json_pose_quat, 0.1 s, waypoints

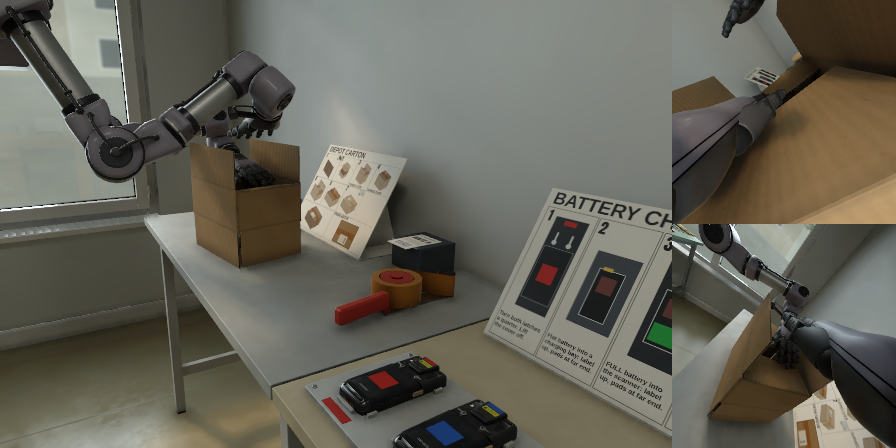R 492 -173 280, 5 28 -96, 14 95 29, 30, tips 55 104 74, 30 143 97, 5 153 102, -20 145 98, -44 122 85. L 544 46 142, 6 -29 -95, -19 94 -30, 31, tips 56 -104 75, 30 -143 97, 5 -155 100, -20 -144 97, -44 -122 85. Base. Camera 82 -1255 434, 49 83 -26, 86 -51 1
{"right": {"position": [0.492, -0.173, 0.280], "rotation": [0.015, 0.075, 0.987, 0.144], "gripper": 0.030, "thumb": [0.055, 0.104, 0.074], "index": [0.030, 0.143, 0.097], "middle": [0.005, 0.153, 0.102], "ring": [-0.020, 0.145, 0.098], "little": [-0.044, 0.122, 0.085]}, "left": {"position": [0.544, 0.046, 0.142], "rotation": [0.014, -0.097, 0.984, -0.150], "gripper": 0.031, "thumb": [0.056, -0.104, 0.075], "index": [0.030, -0.143, 0.097], "middle": [0.005, -0.155, 0.100], "ring": [-0.020, -0.144, 0.097], "little": [-0.044, -0.122, 0.085]}, "base": [0.000, 0.000, 0.000]}

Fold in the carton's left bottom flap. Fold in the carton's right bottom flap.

{"right": {"position": [0.429, -0.133, 0.268], "rotation": [0.014, 0.078, 0.983, 0.166], "gripper": 0.029, "little": [-0.045, 0.122, 0.086]}, "left": {"position": [0.543, 0.047, 0.140], "rotation": [0.014, -0.099, 0.984, -0.145], "gripper": 0.029, "thumb": [0.057, -0.103, 0.075], "index": [0.030, -0.144, 0.096], "middle": [0.005, -0.152, 0.103], "little": [-0.045, -0.122, 0.085]}, "base": [-0.001, 0.001, 0.000]}
